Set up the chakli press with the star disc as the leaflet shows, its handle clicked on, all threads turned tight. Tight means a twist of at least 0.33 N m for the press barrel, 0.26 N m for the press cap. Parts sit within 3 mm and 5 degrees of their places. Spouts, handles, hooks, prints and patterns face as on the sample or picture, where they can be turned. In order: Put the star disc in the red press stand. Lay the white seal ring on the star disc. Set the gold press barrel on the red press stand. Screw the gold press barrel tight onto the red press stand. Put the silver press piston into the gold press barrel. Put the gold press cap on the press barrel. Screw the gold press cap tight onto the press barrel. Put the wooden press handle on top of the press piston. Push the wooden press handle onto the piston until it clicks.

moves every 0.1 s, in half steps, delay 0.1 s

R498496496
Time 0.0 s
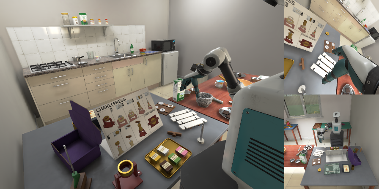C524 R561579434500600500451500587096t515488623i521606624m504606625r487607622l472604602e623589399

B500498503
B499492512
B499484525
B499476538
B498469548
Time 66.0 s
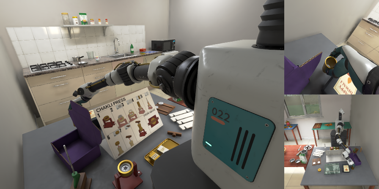C524 R383616445480595474410493543038t515520624i524572625m506573625r490540559l479540554e482541412

R475440511514508499500
R470440500512506499500r499501498l500501498
R465442488508504502500
R463444480506502502500
R463446476504502500500
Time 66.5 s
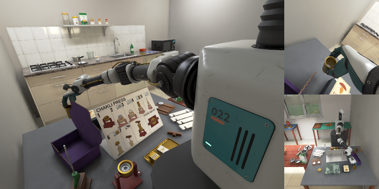C524 R374603447479597485412489547038t515520624i524572625m506573625r490542556l478541551e479541411

R462442468504502500500
R462434458504500498500
R463426448
R469422446502498498500
R477416447502496500500
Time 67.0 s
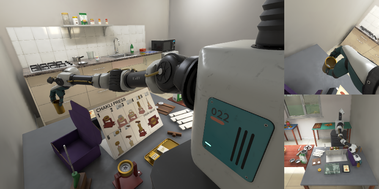C524 R364589439481597487412489547038t515520624i524572625m506573625r490542556l478541551e471548403

R487406453500494500500
R499400456500494500500
R506394458500496500500
R510396457500496500500
R508400459498494500500
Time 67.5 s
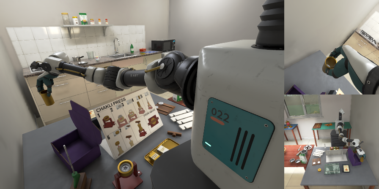C524 R361567428482597487411489544038t515520624i524572625m506573625r490542556l478541551e467544401

R508414465
R506440474498496500500
R507462484
hold
R506490498
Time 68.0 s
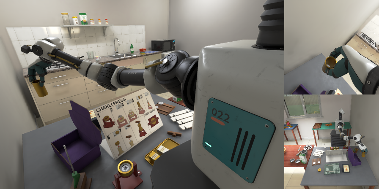C524 R361552422482597485409490541038t515520624i524572625m506573625r490542556l478541551e463541397

hold
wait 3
R506496498
R506498500
hold
hold
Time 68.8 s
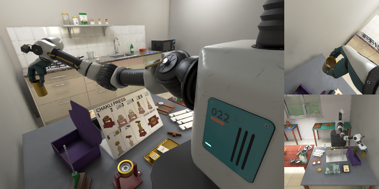C524 R361552422482597485409490541038t515520624i524572625m506573625r490542556l478541551e463541397

hold
B499501499
B493507496
B484515491
B474524485
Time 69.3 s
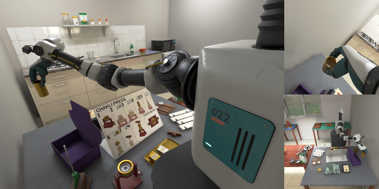C524 R363553423483597485410491542038t515520624i524572625m506573625r490542556l478541551e464541397

B466532479
B460539475
Rt501526493m500488496r500501500 B457542473
R510498493 B456543473
B456543473
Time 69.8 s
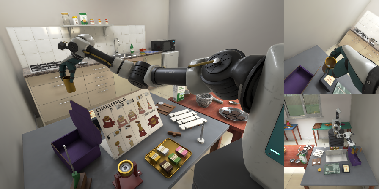C524 R401551430481597487413490549038t515520624i524572625m506573625r490542556l478541551e496541397

R500502498 B459540475
B465534478
B471528481
R496498498 B479520487
R494500498 B489511493
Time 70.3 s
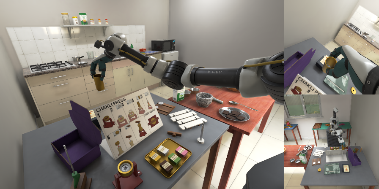C524 R438552434480597488418490556038t514520624i524572625m506573625r490543556l478541551e531541392

hold
hold
hold
hold
hold
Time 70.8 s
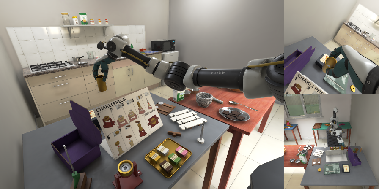C524 R439553435480597488418490557038t514520624i524572625m506573625r490543556l478541551e535541391

hold
hold
hold
hold
Rt503526493
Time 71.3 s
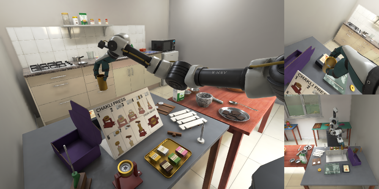C524 R440552434480597489418490557038t514520624i524572625m506573625r490543556l478541551e535541391

hold
R506496496
Re500496500
Re504490502
Re508482504
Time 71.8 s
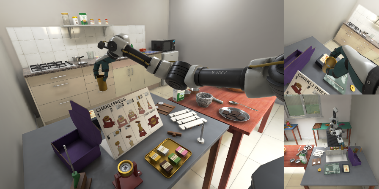C524 R440553434480597488418490557038t515520624i524572625m506573625r490543556l478541551e535541391

Re512476505
Re514472505
Re514470505
Re514468503
Re512466503
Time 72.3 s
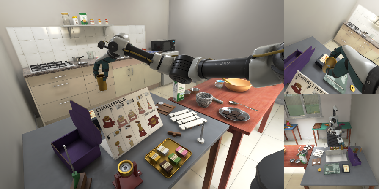C524 R440552434480597489418490557038t515520624i524572625m506573625r490543556l478541551e539535393

Re510466501
Re508470500
Re506472498
Re504476498
Re502480496
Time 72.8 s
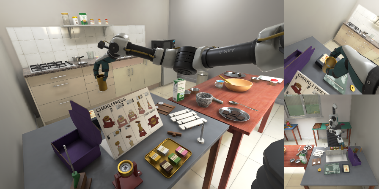C524 R440552434480597488418490557038t515520624i524572625m506573625r490543556l478541551e543527394

R506496496e498486496
R506494496e498490496
Re496494498
hold
hold
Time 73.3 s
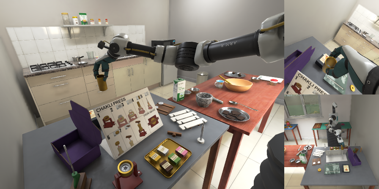C524 R440553434480597488418490557038t515520624i524572625m506573625r490543556l478541551e544523394

hold
R505494486500494498500
R504498468502484496500
R503504440502468492500
R501510416501454488500
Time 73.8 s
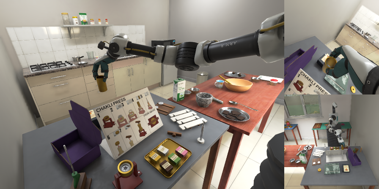C524 R440553432482598488416491553038t515520624i524572625m506573625r490543556l478541551e544523394

R500514396501444484500
R501516386501438482500
R505520385499436482500
R512524389497436486500
R524532400495436490500
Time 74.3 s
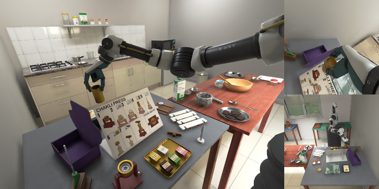C524 R440559406504599485400504504038t515520624i524572625m506573625r490543556l478541551e538527389

R541538413492436494500
R560546426486436499500
R570552434482436503500t504526493m499488497
R572556436484438503500
R568556432486438501500
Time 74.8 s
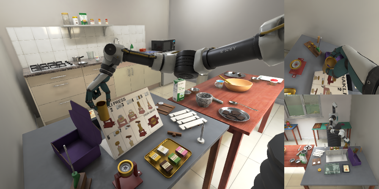C524 R452571386515597481413504451038t515520624i524573625m506573625r490543556l478541551e542530390

R564558422488436499500
R559560414490436497500
R555562411494436496500
R553560409496436496500t501526492
R549556415496440498500
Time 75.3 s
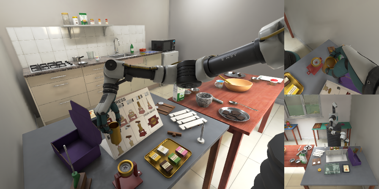C524 R466587366526595484451499413038t516520624i524573625m505573626r490543556l478541551e543539386

R546550421496444498500
R535536442498460498500
R524522463500474498500
R513506483500488498500
hold
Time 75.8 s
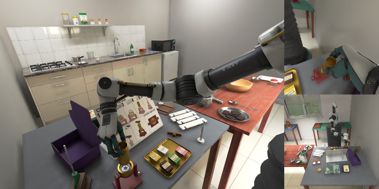C524 R475597352532595493485498401038t516520624i524573625m505573626r490543556l478541551e539550374

hold
hold
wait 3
Rt501526493m501488496
hold
R502494500
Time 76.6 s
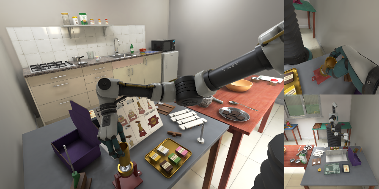C524 R475597352532594493485498401038t515520624i524573625m506573626r490543556l478541551e539551373

hold
R502494500
hold
hold
R504508498500500502500
R504522498498500504500
